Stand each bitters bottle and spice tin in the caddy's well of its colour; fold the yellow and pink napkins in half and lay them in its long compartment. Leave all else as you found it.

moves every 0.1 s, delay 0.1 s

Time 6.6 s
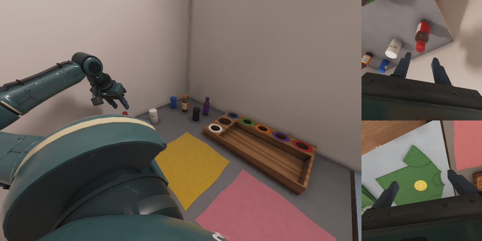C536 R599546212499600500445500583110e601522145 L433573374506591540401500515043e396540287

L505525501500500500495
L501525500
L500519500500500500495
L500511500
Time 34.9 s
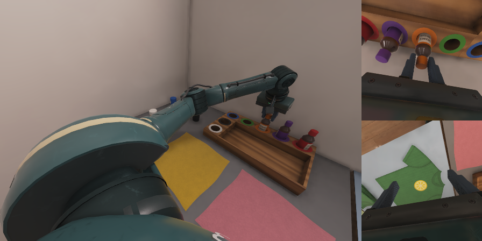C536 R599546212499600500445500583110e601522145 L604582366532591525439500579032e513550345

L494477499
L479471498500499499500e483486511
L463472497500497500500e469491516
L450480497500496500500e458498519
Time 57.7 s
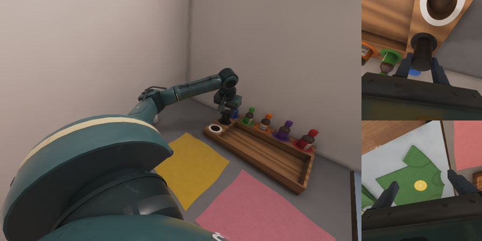C536 R599546212499600500445500583110e601522145 L561588381528591529428500569042e473555355

L500514500
L500508500
L500503500
hold
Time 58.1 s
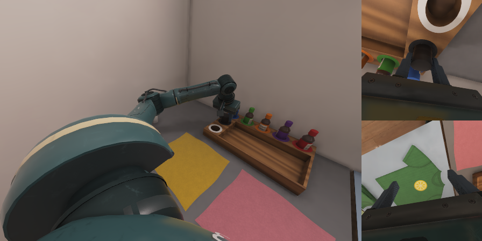C536 R599546212499600500445500583110e601522145 L561593381528591530428500569042e472557355

hold
L500500500500500500525
L500498500
L500489500e501494501
L498478500e502488502
L491466501500499500500
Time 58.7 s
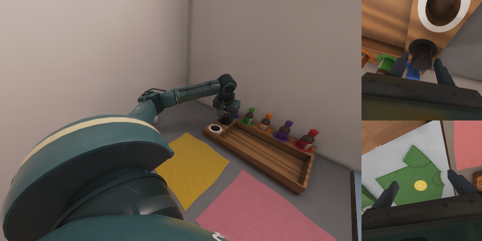C536 R599546212499600500445500583110e601522145 L561591381528591529428500569062e472556355

L482461503500498500500
L468467505500496500500
L455479508500494500500
L448493508500493500500
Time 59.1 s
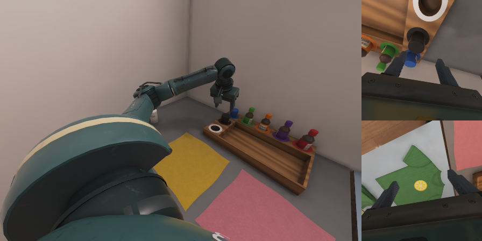C536 R599546212499600500445500583110e601522145 L554577383528591531426500567067e468551356

L447502509500493501500
L447505509500493501500
L446506508500493500500
L446506508500493500500
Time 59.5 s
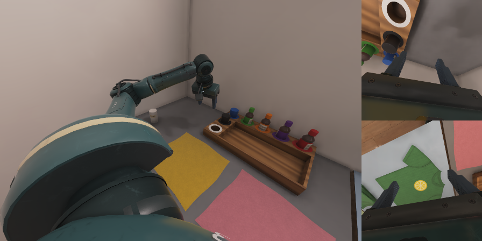C536 R599546212499600500445500583110e601522145 L532576386524591533419500559067e448548352

L446506508500493500500
L446506509499493500500
L446506509499493500500
L446506509500493500500e466485471
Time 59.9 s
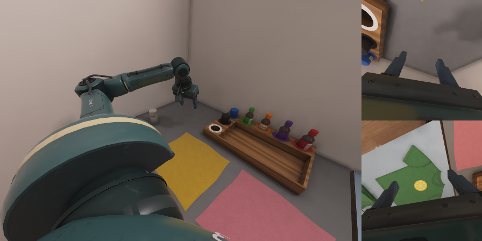C536 R599546212499600500445500583110e601522145 L510579390521591535414500551067e429541342

L447506508500494500500e471486471
L446506508500494500500e473487470
L446506508500493501500
L449505508500493500500
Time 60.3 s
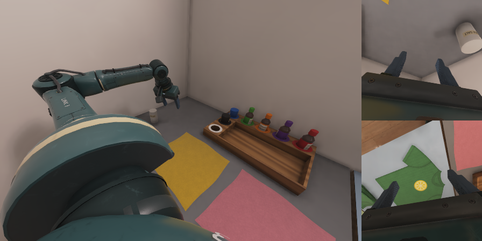C536 R599546212499600500445500583110e601522145 L487581394518591537409500543067e416534330

L451505508500493500500
L460504507500495500500
L471503505500496501500
L485502503
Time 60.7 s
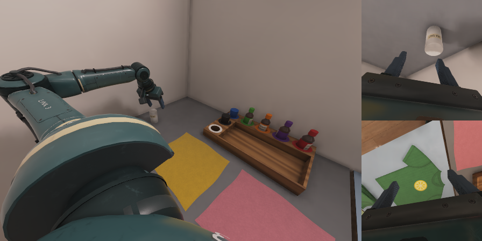C536 R599546212499600500445500583110e601522145 L467583397514591539406500534067e409531319

hold
L500500500500500500500
hold
L500501500500500500495
L500505500
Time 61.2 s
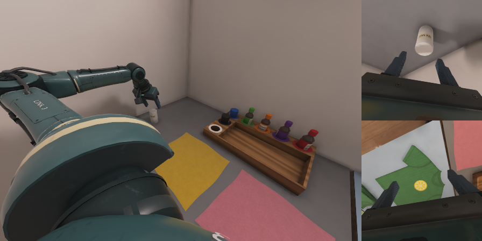C536 R599546212499600500445500583110e601522145 L463584397513591539405500532067e408530318

L500511500500500500495
L500518499500500500495
L499522499500500500495
L499521499500500500495
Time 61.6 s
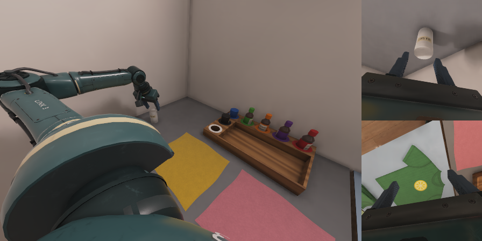C536 R599546212499600500445500583110e601522145 L463588397513591539405500532057e408530318

L499515500500500500495
L499508500500500500495
L499503500500500500495
L500500500500500500495
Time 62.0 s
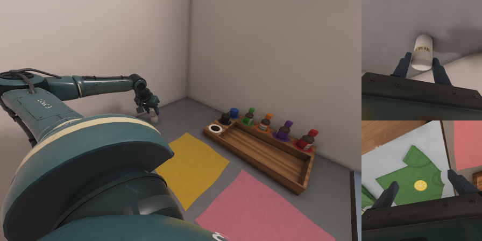C536 R599546212499600500445500583110e601522145 L463595397513591539405500532047e408531318

L500500500500500500495
hold
L500499500500500500495
L500498500500500500495
L501495500500500500504
